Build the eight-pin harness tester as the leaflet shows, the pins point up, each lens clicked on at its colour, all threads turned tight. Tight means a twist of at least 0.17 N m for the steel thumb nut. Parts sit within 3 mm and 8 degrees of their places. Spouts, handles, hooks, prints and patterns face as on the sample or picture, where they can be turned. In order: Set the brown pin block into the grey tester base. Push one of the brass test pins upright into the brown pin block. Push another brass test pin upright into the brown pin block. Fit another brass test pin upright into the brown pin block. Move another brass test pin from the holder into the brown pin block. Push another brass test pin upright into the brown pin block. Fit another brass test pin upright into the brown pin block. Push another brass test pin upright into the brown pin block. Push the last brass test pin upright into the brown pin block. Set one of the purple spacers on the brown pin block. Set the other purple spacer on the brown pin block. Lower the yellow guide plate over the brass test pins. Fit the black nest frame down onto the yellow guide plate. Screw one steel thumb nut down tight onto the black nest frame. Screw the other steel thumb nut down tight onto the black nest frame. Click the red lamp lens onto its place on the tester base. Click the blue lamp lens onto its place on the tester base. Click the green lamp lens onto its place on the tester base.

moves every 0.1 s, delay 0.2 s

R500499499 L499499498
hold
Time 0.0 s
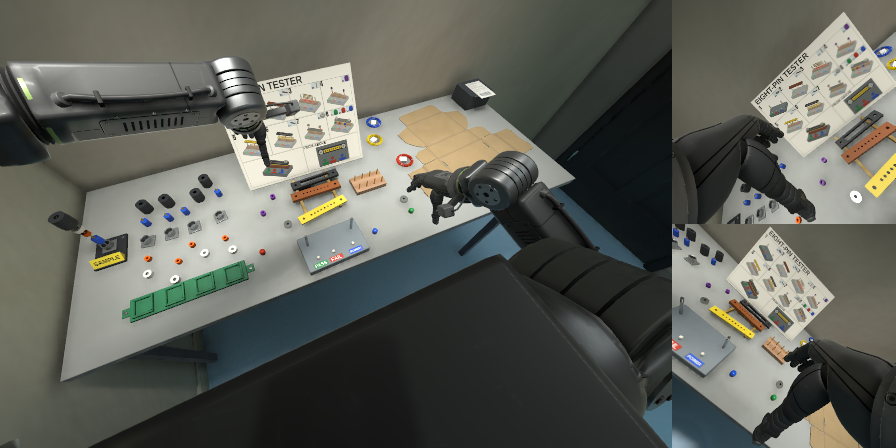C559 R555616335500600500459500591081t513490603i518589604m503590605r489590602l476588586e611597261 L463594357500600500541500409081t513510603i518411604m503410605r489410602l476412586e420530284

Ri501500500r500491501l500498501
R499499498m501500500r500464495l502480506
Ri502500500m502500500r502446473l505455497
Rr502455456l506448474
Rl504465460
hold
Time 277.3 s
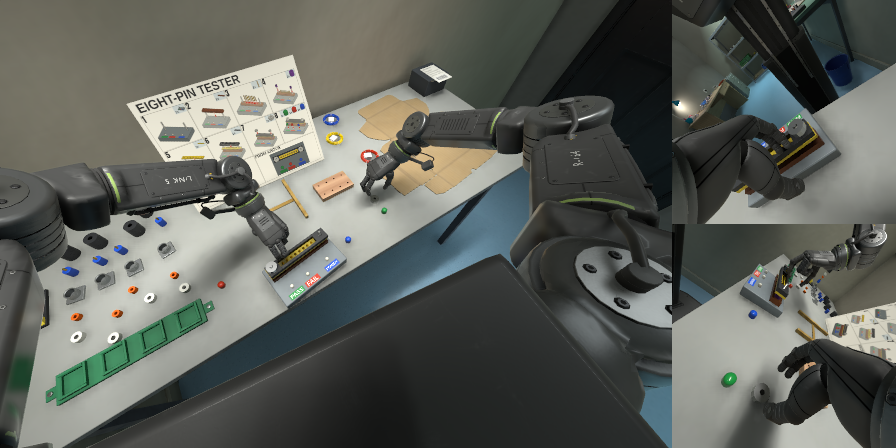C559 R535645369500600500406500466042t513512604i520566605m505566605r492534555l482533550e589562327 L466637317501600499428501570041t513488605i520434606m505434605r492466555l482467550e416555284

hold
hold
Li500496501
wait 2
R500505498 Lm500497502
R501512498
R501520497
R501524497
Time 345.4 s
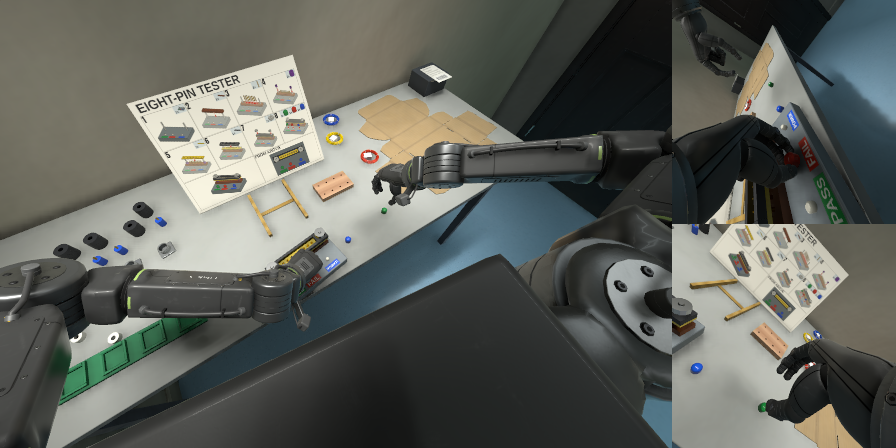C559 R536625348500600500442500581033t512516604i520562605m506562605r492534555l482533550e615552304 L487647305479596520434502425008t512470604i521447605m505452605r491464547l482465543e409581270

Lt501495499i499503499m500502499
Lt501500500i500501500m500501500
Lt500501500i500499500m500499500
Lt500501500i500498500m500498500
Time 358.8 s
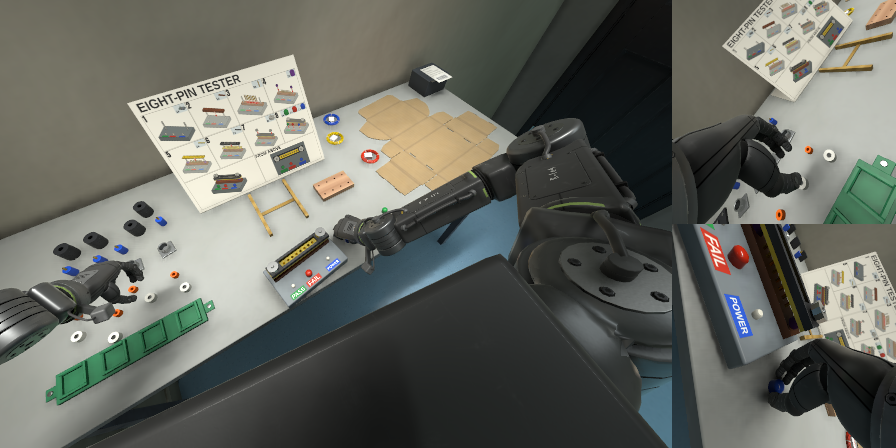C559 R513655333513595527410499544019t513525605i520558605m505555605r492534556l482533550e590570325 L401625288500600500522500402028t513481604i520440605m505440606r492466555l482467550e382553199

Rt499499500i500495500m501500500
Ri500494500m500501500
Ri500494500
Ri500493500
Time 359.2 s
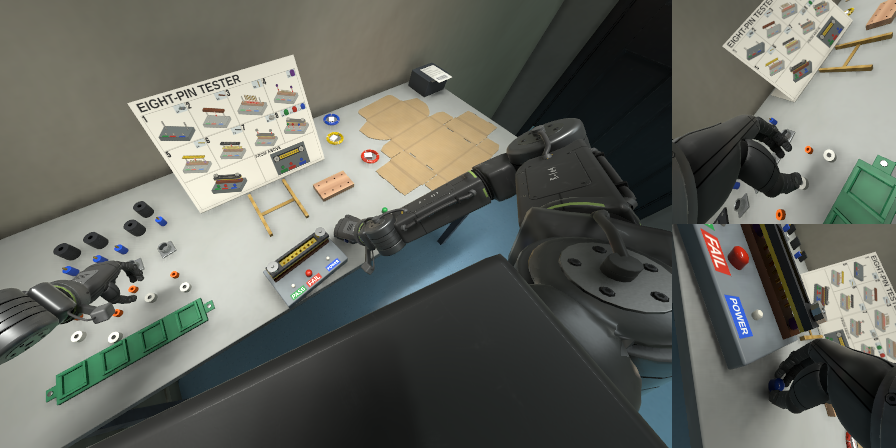C559 R513655333513595527410499544014t513527605i519555606m505552605r492534556l482533550e590570325 L401625288500600500522500402028t513481604i520440605m505440606r492466555l482467550e382553199

hold
Rt501506498i500495498m500497499r500500499
R503503499t502512497i499494497m500495498r500500498l500500498
Rt502516495i499492496m500493497r500500497l501500498
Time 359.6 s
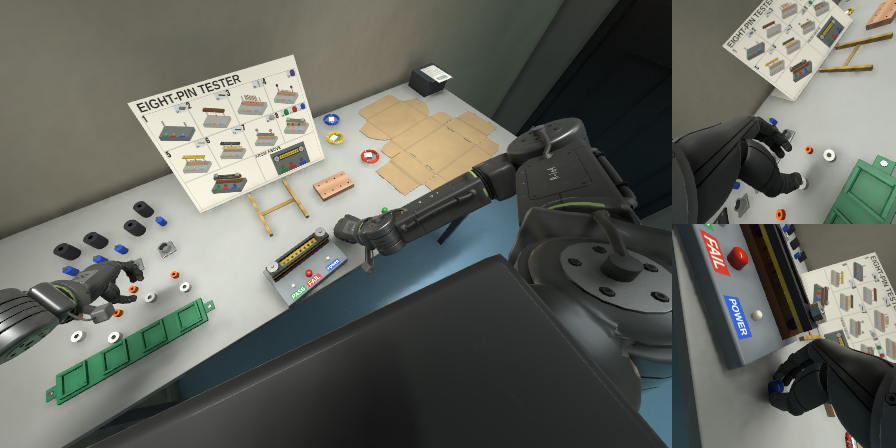C559 R513655333512595527410499544015t512525605i520552607m505553605r492534556l482533550e590570325 L401625288500600500522500402028t513481604i520440605m505440606r492466555l482467550e382553199

R503501499t502513496m500495498
R503491499r500500498l501500498
R502479500500499499500r500500498
R498462501500497500500t501509498i499492498m500496499r500500498l500500498e508477501
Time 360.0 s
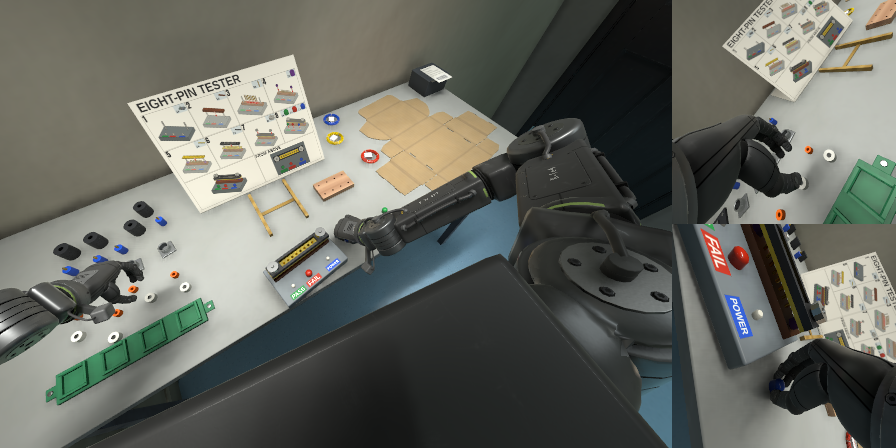C559 R514655333513595527410499544010t512528604i520551606m505551604r492534553l482533548e590570325 L401625288500600500522500402028t513481604i520440605m505440606r492466555l482467550e382553199

R494451500500493500500t501507498i499493498m500497499r500500498l500500498e508469502
R486450494500488500500t501508498r500500498
R480458486500483500500t502511497r500500498l500500498
R476473475500480500500t502512496i498493498m500496498r500500498
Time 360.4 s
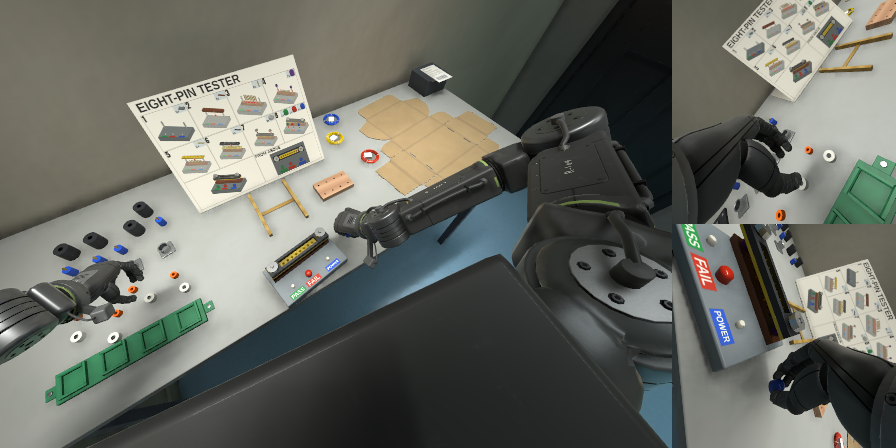C559 R513645333512595527409500541011t512528604i521551606m505551605r492534551l482533546e592563325 L401624288500600500522500402028t513481604i520440605m505440606r492466555l482467550e381553199

R476489466500478500500t503513496m500495498r500501498l500501498
R480507458500479500500t502508498i498494498m500497499
R486520457500482500500
R493527465499487500500r499501499l500501499e484520505
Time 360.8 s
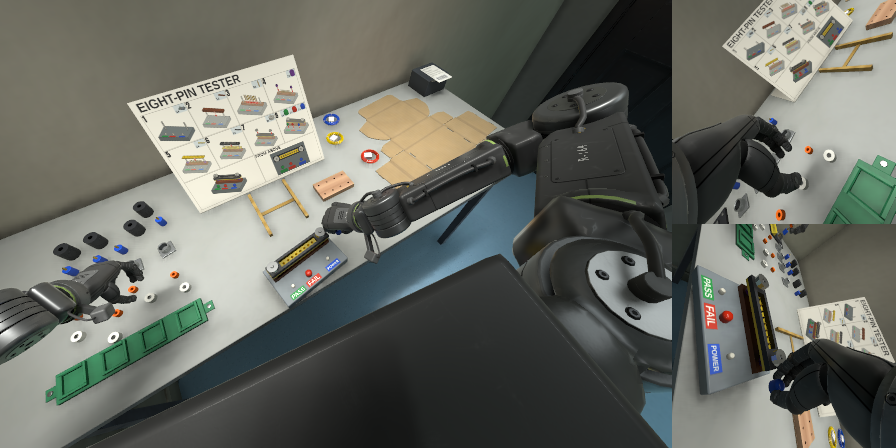C559 R505634326506595530402500520010t512528604i520551606m505551605r492534549l482533544e591558327 L401624288500600500522500402028t513481604i520440605m505440606r492466555l482467550e381553199

R498526477499492500500t502509497e489518502
R500518488e494511501
R501509495500498501500e497505500
R501502498r500501499e500502499
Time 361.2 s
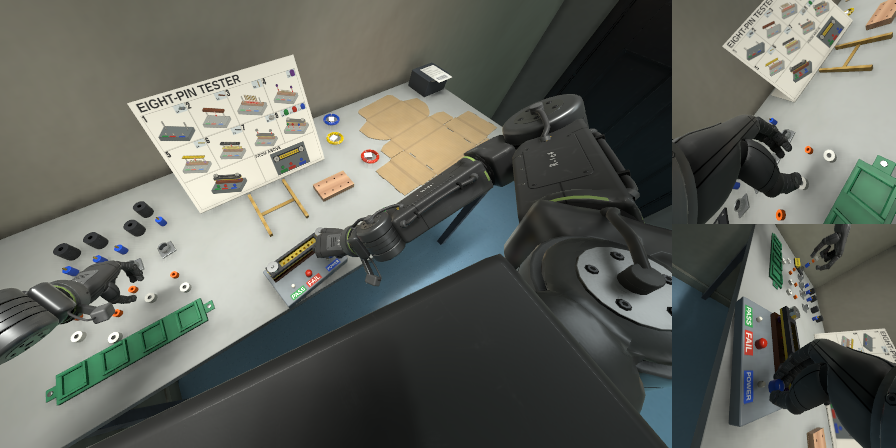C559 R501641314501595530400500503011t512527604i520551606m505551605r491535548l482535543e585564329 L401624288500600500522500402028t513481604i520440605m505440606r492466555l482467550e381553199

hold
R501499499500500500500
hold
hold
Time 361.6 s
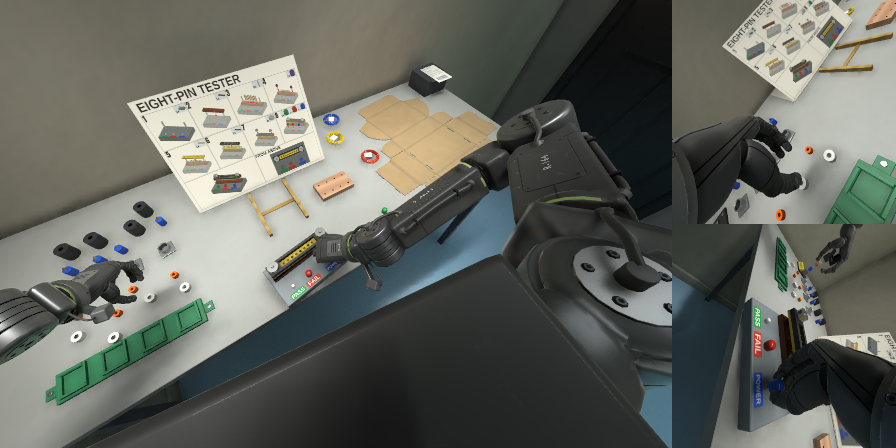C559 R501644313500595530400500501011t513528604i520551606m505551605r491536547l482535543e585566329 L401625288500600500522500402028t513481604i520440605m505440606r492466555l482467550e381553199

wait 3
R499503501500500503500
R498505503500501505500
R497507504500501505500
R497506504
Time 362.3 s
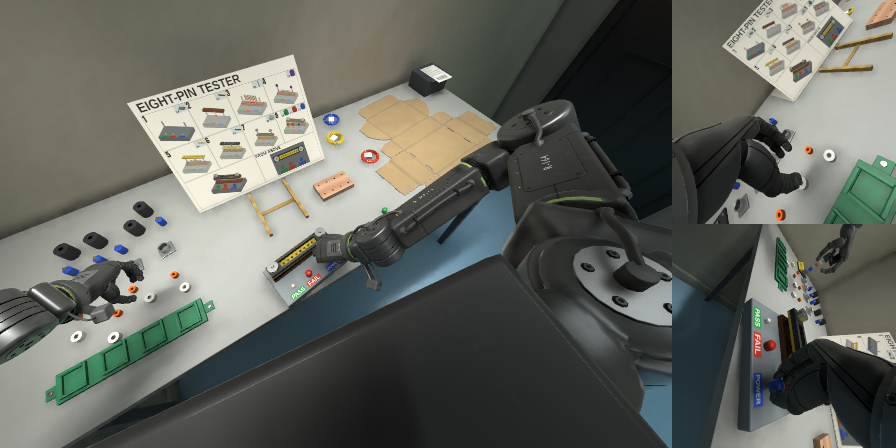C559 R501644313499595530400499501011t513528604i520551606m505551605r491536547l482535543e585566329 L401624288500600500522500402028t513481604i520440605m505440606r492466555l482467550e381553199

R497505503
R498504502
R499504501
R501505500
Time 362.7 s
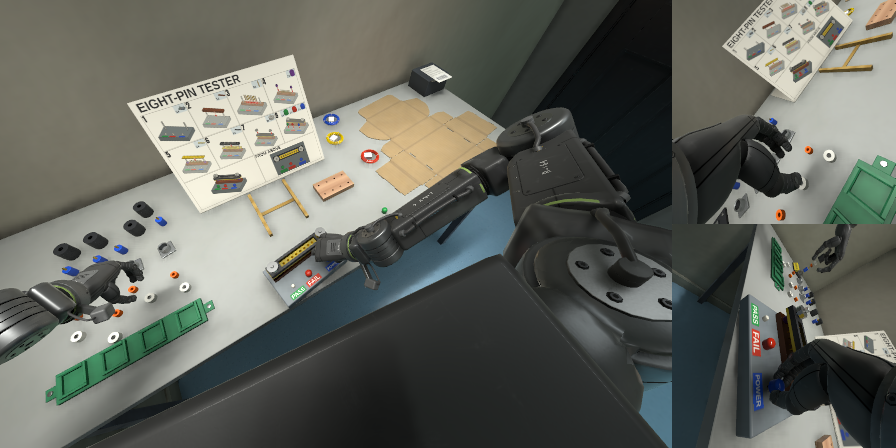C559 R500646315496595530400495502011t513528604i520551606m505551605r491536547l482535543e585568328 L401624288500600500522500402028t513481604i520440605m505440606r492466555l482467550e381553199

hold
R501503499
hold
hold
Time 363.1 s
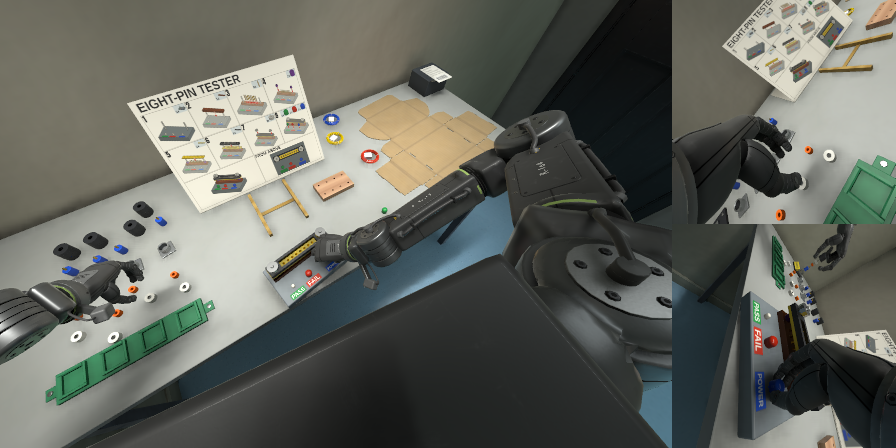C559 R500647315496595530400495502011t512527604i520551606m505551605r491536547l482535543e585569328 L401624288500600500522500402028t513481604i520440605m505440606r492466555l482467550e381553199

hold
Rt502511497m499496498
Rt501506499i500497499m500498499
Rt500499500i500499500m501500500
Ri500501500m501501500
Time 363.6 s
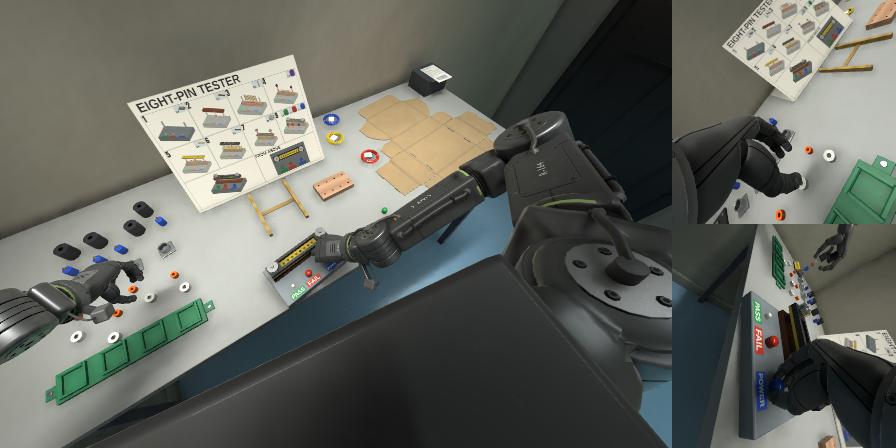C559 R500648315496595530400495502011t512527604i519551606m505551604r491536547l482535543e585569328 L401624288500600500522500402028t513481604i520440605m505440606r492466555l482467550e381553199

Rt500499500i500502500m500502500
Rt500499500i500503500m500503500
Rt500498500i500504500m500504501
Rt501497499m500503500
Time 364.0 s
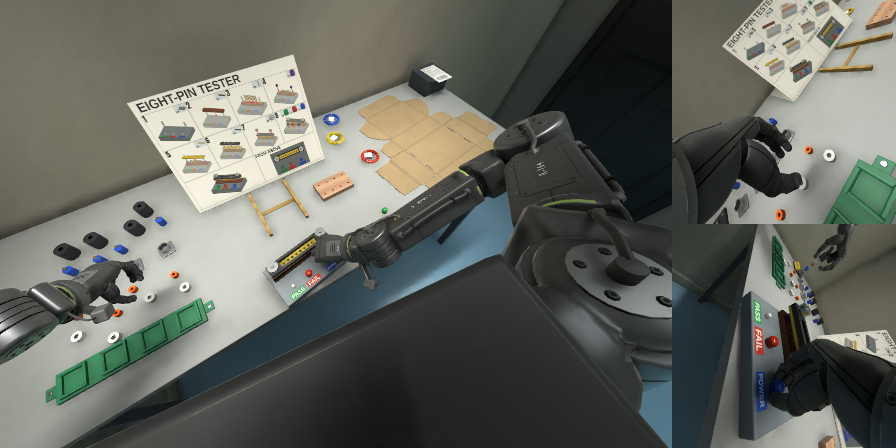C559 R500648315496595530400495502014t512525604i520552606m506552604r491536547l482535543e585569328 L401624288500600500522500402028t513481604i520440605m505440606r492466555l482467550e381553199

Rt501499500i500503500
Ri500502500
hold
R500499500498497499500
R500497501494491498500i500499500
R500495501491486497500i500499500e496477508
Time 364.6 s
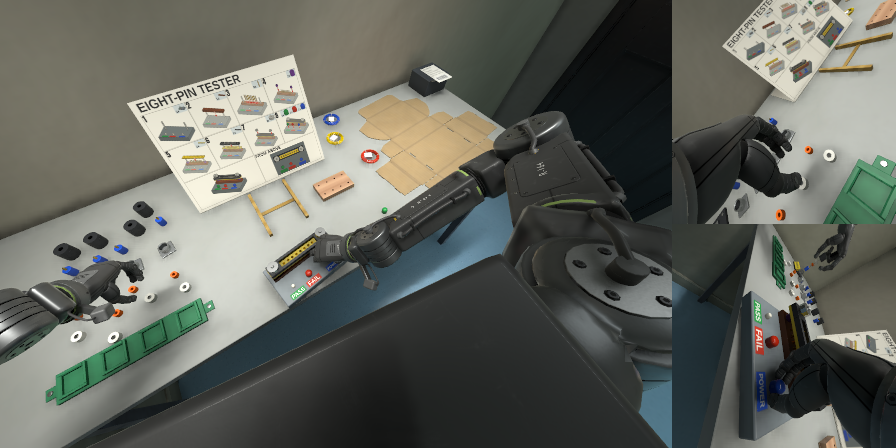C559 R500648315496595530400495502020t513523604i520556605m506555604r491536547l482535543e585569328 L401624288500600500522500402028t513481604i520440605m505440606r492466555l482467550e381553199

R500493502489483496500i500501500r500498502l500500501e491472510
R500493501488483496500t500499500i500501500m500501501r500498505l500498505e485469512
R499493501488483496500r500499504l500499503e473462516
R500494502491487497500r500500503l501498504e472465514
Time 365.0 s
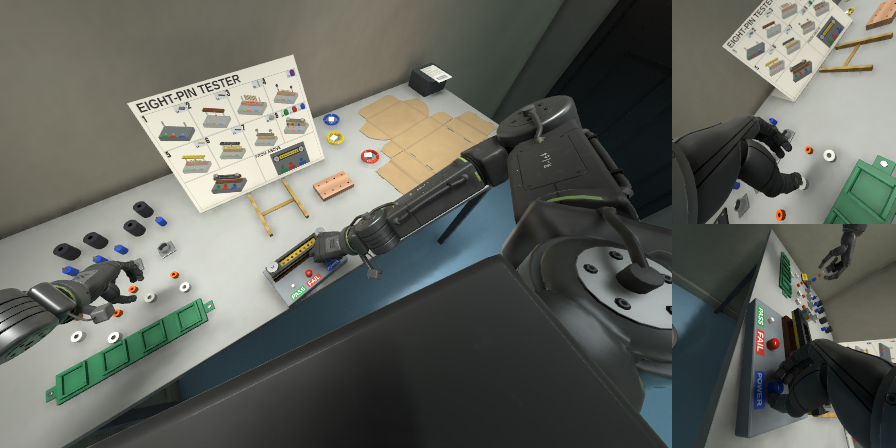C559 R500647315496598521401498489019t513523604i520555605m506555604r491535547l482535543e584563330 L401625288500600500522500402028t513481604i520440605m505440606r492466555l482467550e381553199

R500495502495492498500r500501504e479476509
Rl501499502
hold
Rl500500501
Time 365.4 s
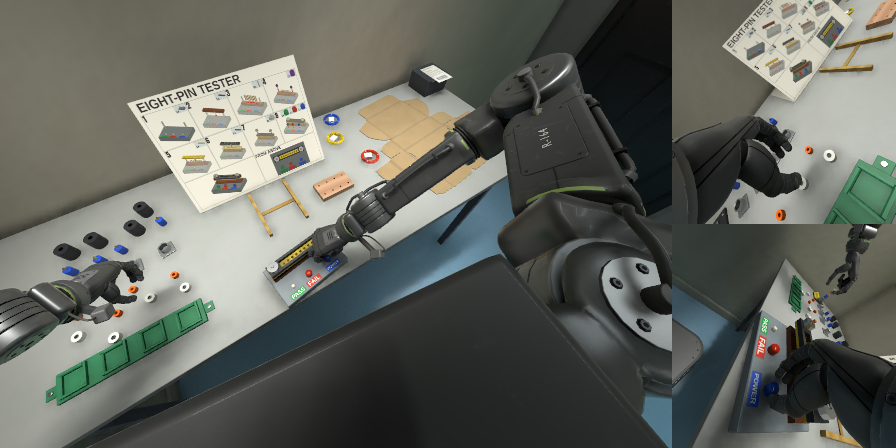C559 R499645315497600509404499472021t513523604i520556605m506556605r492534552l482533547e576552334 L401625288500600500522500402028t513481604i520440605m505440606r492466555l482467550e382553199

Rr500499501l500500501
Rt500505500i500495500m500495500r500499501l500500502
hold
Ri500495500m500494500
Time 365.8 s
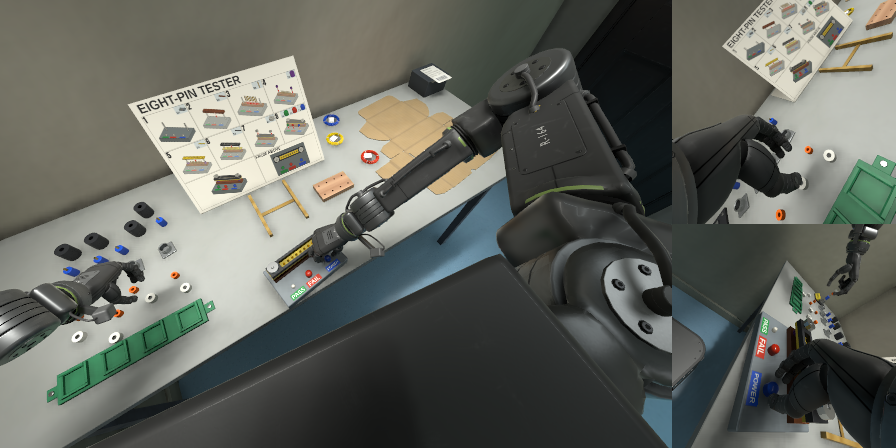C559 R499645315497600509404500472021t513523604i520556605m506556605r492534555l482532549e575552334 L401625288500600500522500402028t513481604i520440605m505440606r492466555l482467550e381554199

Rt500504500i500494500m500494500
Rt500504500
Rt500501500i500499500m500499500
Rt501512496i499494498m499494497r500500499l500501499
